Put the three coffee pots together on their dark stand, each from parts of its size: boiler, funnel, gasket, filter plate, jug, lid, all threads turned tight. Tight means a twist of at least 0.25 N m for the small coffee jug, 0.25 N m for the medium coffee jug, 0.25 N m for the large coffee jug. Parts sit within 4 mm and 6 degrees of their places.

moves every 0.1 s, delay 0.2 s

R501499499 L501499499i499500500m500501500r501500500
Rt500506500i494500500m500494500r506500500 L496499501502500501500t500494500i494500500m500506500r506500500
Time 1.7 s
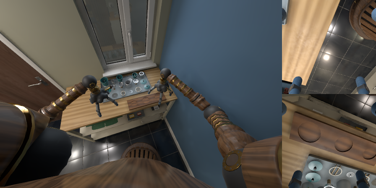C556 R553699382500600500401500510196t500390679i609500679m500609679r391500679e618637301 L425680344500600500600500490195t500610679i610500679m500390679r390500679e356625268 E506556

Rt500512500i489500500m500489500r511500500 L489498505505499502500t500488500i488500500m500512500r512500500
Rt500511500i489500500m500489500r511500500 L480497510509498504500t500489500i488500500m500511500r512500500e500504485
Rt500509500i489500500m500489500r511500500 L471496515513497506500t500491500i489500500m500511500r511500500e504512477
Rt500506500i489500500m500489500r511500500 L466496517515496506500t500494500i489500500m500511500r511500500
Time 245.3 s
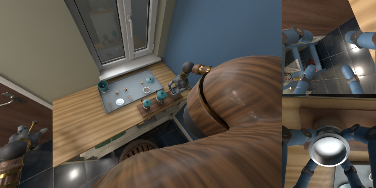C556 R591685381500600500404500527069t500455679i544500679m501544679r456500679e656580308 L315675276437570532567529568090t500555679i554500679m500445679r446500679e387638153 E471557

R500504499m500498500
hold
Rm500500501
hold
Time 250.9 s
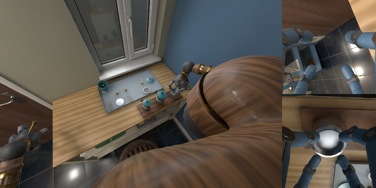C556 R591685381500600500404500527057t500462679i539500678m500539679r462500679e656579308 L315675276437570532567529568090t500555679i554500679m500445679r446500679e387638153 E471557

hold
hold
R500496499t500493500i506500501m500506500r493500500
R500491499t500485500i514499501m500511500r488500500
R500490498t500484500i515500500m500514500r485500500
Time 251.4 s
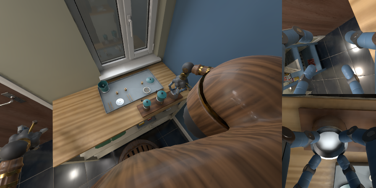C556 R591686382500600500404500527057t500462679i539500678m500539679r462500679e656580308 L315675276437570532567529568090t500555679i554500679m500445679r446500679e387638154 E471557

R500491498t500490500i510500500
Rt500497500
hold
hold
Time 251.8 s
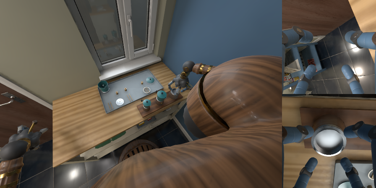C556 R591683381500600500404500527086t500446679i553500679m500551679r449500679e656578307 L315675276437570532567529568090t500555679i554500679m500445679r446500679e387638153 E471557

hold
R500488499i501500500m500501500
R499476499
R493468500e500481505
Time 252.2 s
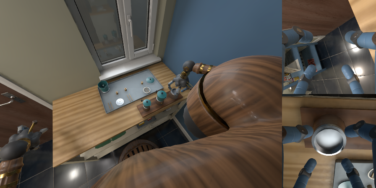C556 R591682381500600500404500527088t500446679i553500679m500553679r446500679e656578307 L315675276437570532567529568090t500555679i554500679m500445679r446500679e387638153 E471557

R487466502e498481510
R477471505e494486518
R468480507e489492527
R459491510
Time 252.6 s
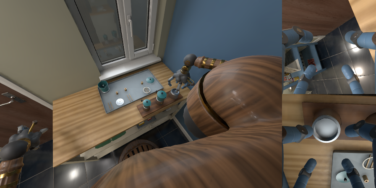C556 R585668383500600501404500527089t500446679i554500679m500554679r446500679e655570311 L315675276437570532567529568090t500555679i554500679m500445679r446500679e387639154 E471557

R452498512
R450501512
R451502512
R451502511e470507541
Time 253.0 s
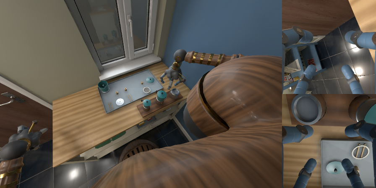C556 R568665387500600500404500527089t500446679i554500679m500554679r446500679e650570323 L315675276437571532567529568090t500555679i554500679m500445679r446500679e387638153 E471557

R450502511
R451502512
R452505511
R455513510
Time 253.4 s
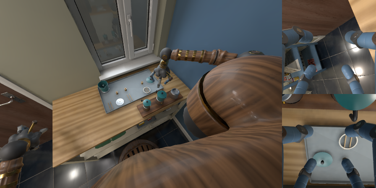C556 R543667394500600500404500527089t500446679i554500679m500554679r446500679e633575346 L315674276437570532567529568090t500555679i554500679m500445679r446500679e387638153 E471557

R459522509e466517526
R468532507e469520520
R478540505e475526512
R488544502e483527505
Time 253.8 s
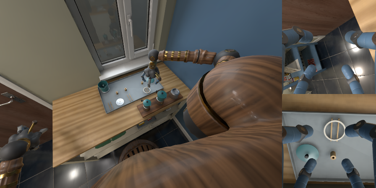C556 R526674398500600500404500527089t500446679i554500679m500554679r446500679e621580355 L315675275437571532567529568090t500555679i554500679m500445679r446500679e387638153 E471557

R496543500e489525500
R500534499e493520498
R501523499
R502511499
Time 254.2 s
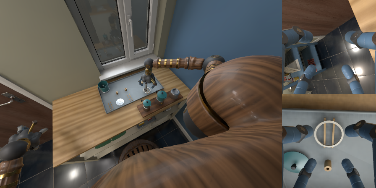C556 R521693399500600500404500527089t500446679i554500679m500554679r446500679e613591358 L315675275437570532567529568090t500555679i554500679m500445679r446500679e387638153 E471557

hold
hold
hold
hold
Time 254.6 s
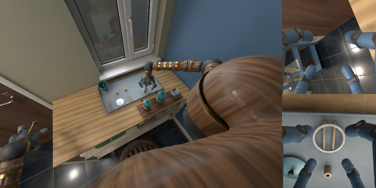C556 R521698399500600500404500527089t500446679i554500679m500554679r446500679e612595358 L315675275437570532567529568090t500555679i554500679m500445679r446500679e387638153 E471557

hold
R501500500
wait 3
R500506499
R500513498
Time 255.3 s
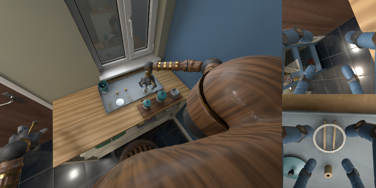C556 R522698399500600500404500527089t500446679i554500679m500554679r446500679e612595358 L315675275437571532567529568090t500555679i554500679m500445679r446500679e387638153 E471557

R500516498
R501517499
R501515499
R500511499
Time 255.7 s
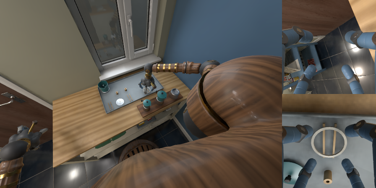C556 R522705399500600500404500527089t500446679i554500679m500554679r446500679e611599357 L315675275437571532567529568090t500555679i554500679m500445679r446500679e387638153 E471557

R500506499
hold
hold
Rt500503500i498500500m500498500r502500500
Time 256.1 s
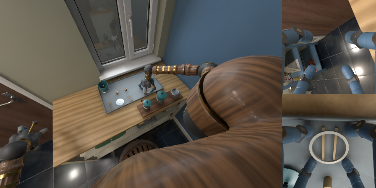C556 R522708399500600500404500527089t500446679i554500679m500554679r446500679e610601357 L315675275437570532567529568090t500555679i554500679m500445679r446500679e387638153 E471557

Rt500505500i495500500m500496500r504500500
R500499499m500496500
Rm500496500r504500500
Ri499500500m500499500r501500500
R501499499t500501500m500499500r501500500
hold
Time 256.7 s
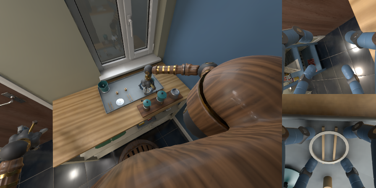C556 R521708399500600500404500527080t500451679i550500679m500550679r450500679e610601357 L315675275437571532567529568090t500555679i554500679m500445679r446500679e387638153 E471557

hold
Rt500501500i499500500m500499500
Rr501500500
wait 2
R500489499e500492504
R500477499e503486504
R501465499e505481504
R501456499e507476504
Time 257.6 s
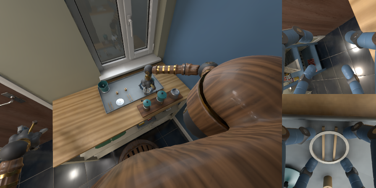C556 R521705399500600500404500527079t500451679i549500679m500550679r451500679e611598357 L315675275437571532567529568090t500555679i554500679m500445679r446500679e387638153 E471557

R504452499e508474503
R507452498e511474500
R515455496e517474495
R524459493
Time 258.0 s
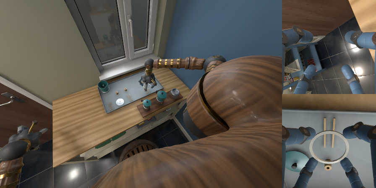C556 R522688399500600501404500527079t500451679i549500679m500550679r451500679e614589358 L315675275437570532567529568090t500555679i554500679m500445679r446500679e387638153 E471557

R534467491
R541476489
R546486488
R548492487e533487468
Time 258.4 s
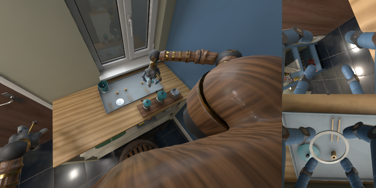C556 R532670396500600501404500527079t500452679i549500679m500550679r451500679e625579352 L315675275437571532567529568090t500555679i554500679m500445679r446500679e388638153 E471557

R548494487
R548495487
R548495487
R548496486
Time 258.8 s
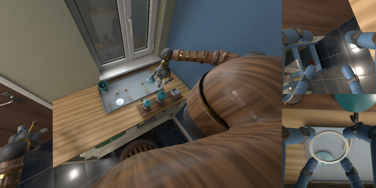C556 R555666390499600501404499527079t500452679i549500679m500550679r451500679e643573333 L315675276437570532567529568090t500555679i554500679m500445679r446500679e387638153 E471557

R548498486e522490463
R547501487e519492464
R540507489e514498470
R532515491e509503478
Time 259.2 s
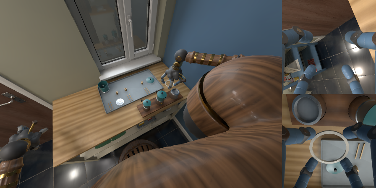C556 R573665385499600501404499527079t500452679i549500679m500550679r451500679e652570320 L315675276437570532567529568090t500555679i554500679m500445679r446500679e387638153 E471557

R522521494
R515524495
R509525496
R506526497
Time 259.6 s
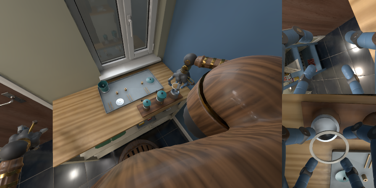C556 R588671382499600500404499527079t500451679i549500679m500550679r451500679e656571309 L315675276437570532567529568090t500555679i554500679m500445679r446500679e387638154 E471557

R503523498
R501518499
R499509499
hold
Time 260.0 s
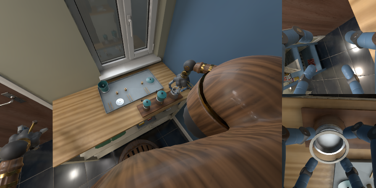C556 R591683381500600500404500527079t500451679i549500679m500550679r451500679e656579307 L315675276437570532567529568090t500555679i554500679m500445679r446500679e387638153 E471557

hold
R500499499
hold
R499502501497500498500
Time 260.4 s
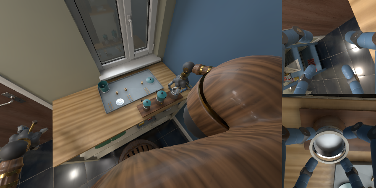C556 R591685381500600500404500527079t500451679i549500679m500550679r451500679e656579307 L315675276437570532567529568090t500555679i554500679m500445679r446500679e387638153 E471557

R498504502494500497500
R498505502495500497500
R500504500497500498500
R501502497
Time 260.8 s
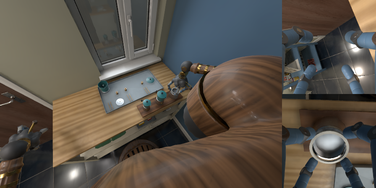C556 R591686382503600495404504527079t500451679i549500679m500550679r451500679e654580312 L315675276437570532567529568090t500555679i554500679m500445679r446500679e387638154 E471557

R502500495
R502500496502500501500
R501501498504500502500e505500489
R500502498505500503500
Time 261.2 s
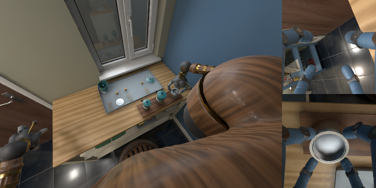C556 R591688381503600494404505527079t500452679i549500679m500550679r451500679e654580312 L315675276437570532567529568090t500555679i554500679m500445679r446500679e387638153 E471557

R500501499505500503500
R499501499
hold
hold
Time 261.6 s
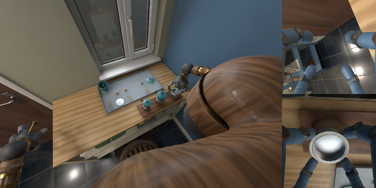C556 R591688381500600500404500527079t500452679i549500679m500550679r451500679e655581308 L315675276437570532567529568090t500555679i554500679m500445679r446500679e387638154 E471557

hold
R500500499
Rm500501500r500499500
Rt500499500i501500500r499500500
R500498499t500498500i502500500m500502500r498500500
R500495499t500497500i503500500m500503500r497500500
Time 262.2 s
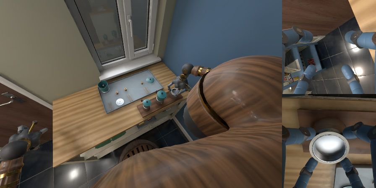C556 R591689381500600500404500527079t500452679i549500679m500550679r451500679e655581308 L315675276437570532567529568090t500555679i554500679m500445679r446500679e387638154 E471557

R500493499t500494500i505500500m500505500r495500500
R500491499m500503500
R500491499t500497500
R500494499
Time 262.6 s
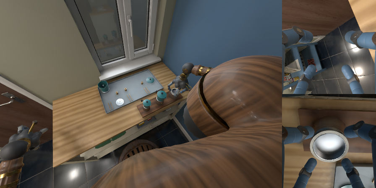C556 R591687381500600500404500527088t500447679i553500679m500554679r447500679e656581308 L315675276437570532567529568090t500555679i554500679m500445679r446500679e387638153 E471557

hold
hold
R500488499t500503500i497500500m500497500r503500500
R500476498t500509500i492500500m500492500r508500500
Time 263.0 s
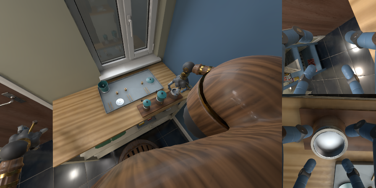C556 R591685381500600500404500527090t500445679i555500679m500555679r445500679e656579307 L315675276437570532567529568090t500555679i554500679m500445679r446500679e387638153 E471557

R498464498t500512500i488500500m500488500r512500500e503476500
R494456498t500512500i488500500m500488500r512500500
R487456497t500512500i488500500m500488500r512500500
R478463496t500512500i488500500m500488500r512500500
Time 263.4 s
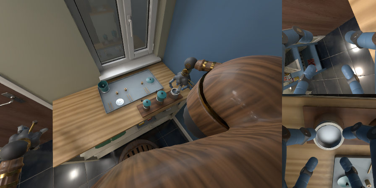C556 R590673381500600500404500527071t500455679i546500679m500546679r454500679e657573307 L315675276437570532567529568090t500555679i554500679m500445679r446500679e387639153 E471557

R467474495t500513500i488500500m500488500r512500500
R459484494t500513500i488500500m500487500r512500500e488494528
R453494493t500506500i488500500m500488500r512500500e485499533
R450501492t500505500i494500500m500494500r506500500
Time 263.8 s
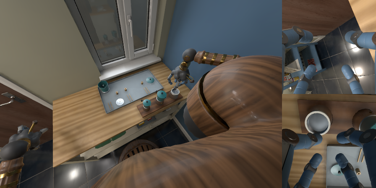C556 R576658379500600501404500527038t500473679i531500679m500530679r469500679e654564314 L315675276437570532567529568090t500555679i554500679m500445679r446500679e387638154 E471557

R449505492t500501499i497500499m500498499
R450506492t500506498i495500497m500495497r505500497
R450506492t500501500i498500500m500498500r503500500
R449507492t500503499i496500498m500495498r505500498e469511540
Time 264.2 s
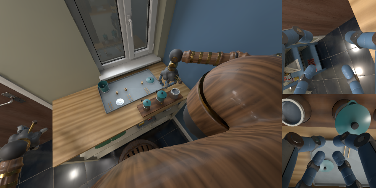C556 R554659376500600500404500527026t500477678i524500678m500523678r476500679e645569330 L315674276437571532567529568090t500555679i554500679m500445679r446500679e387638153 E471557

R450507492t500505497i492500496m500492496r508500496e466511539
R450506492t500499501i500500501m500501501r499500501
R450506493
R450506493t500496502m500505503
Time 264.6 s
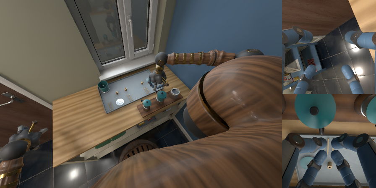C556 R535663373500600500404500527016t500482677i518500676m500517676r483500676e635573344 L315675276437571532567529568090t500555679i554500679m500445679r446500679e387639153 E471557

R450506492e457513532
R450506492e454512530
R450506492e453512527
R451506493e452512524
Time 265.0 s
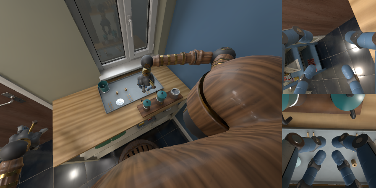C556 R512666371500600500404500527024t500478679i521500679m500522679r478500679e617579359 L315675276437571532567529568090t500555679i554500679m500445679r446500679e387638153 E471557

R451506493e451512521
R451506492e450512518
R451506492e449512515
R450507492e449510513
